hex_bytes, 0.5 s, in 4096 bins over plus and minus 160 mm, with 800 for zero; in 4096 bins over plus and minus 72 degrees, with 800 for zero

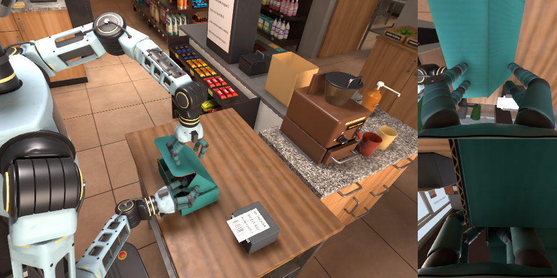R -7 682 507, 90 -1 44, -44 -2 90, 0, tips 19 -6 130, 19 6 130, -19 6 130, -19 -6 130. L -37 580 569, -5 100 -3, 88 5 47, 66, tips 19 42 131, 19 -40 131, -19 -40 131, -19 42 131. Base. Camera 792, 4 66 75, 100 -6 0

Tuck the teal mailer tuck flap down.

800800800800800800FFF80073A8918009148E38009198F18006FD8EC7FB8589808678038026118008008008007F27FF8007F280C800800800800800800
